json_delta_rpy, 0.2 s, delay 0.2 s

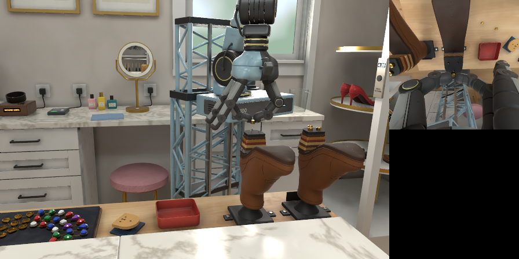R 423 -261 267, 0 0 -100, -50 -87 0, 3, tips 0 -16 159, 30 102 174, 0 11 161, -30 106 171. Camera 987 -836 436, -80 56 -24, 57 82 1

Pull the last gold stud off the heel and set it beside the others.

{"arm": {"position": {"x": 1.3, "y": -13.4, "z": 19.1}, "rotation": {"roll": -0.8, "pitch": 0.6, "yaw": 6.0}, "grip": 0.00, "thumb": {"thumb_x": 0.0, "thumb_y": -5.5, "thumb_z": 4.9}, "index": {"index_x": 0.0, "index_y": -0.9, "index_z": 1.3}, "middle": {"middle_x": 0.0, "middle_y": 7.1, "middle_z": 8.7}}}
